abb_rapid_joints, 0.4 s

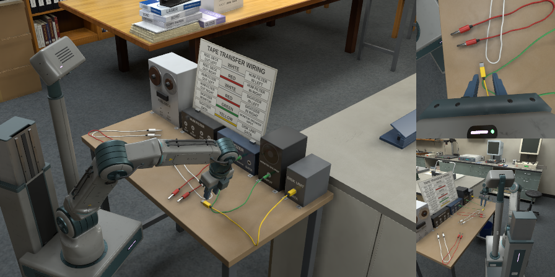R joints 18 32 64 93 -11 79 -109, 444 255 63, -29 15 -94, 42 91 2, 31. Torso joints 294. Base. Camera 975 -922 1086, -36 77 -53, 91 41 -1
MoveAbsJ [18.3,32.0,64.2,92.8,-10.6,78.8,-108.8], vmax, fine, tool0;
g_MoveTo 30.7;
Set_torso [293.6];
Set_base [0.0,0.0,0.0];

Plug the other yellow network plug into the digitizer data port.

MoveAbsJ [18.6,32.8,63.9,96.2,-12.5,75.7,-110.8], vmax, fine, tool0;
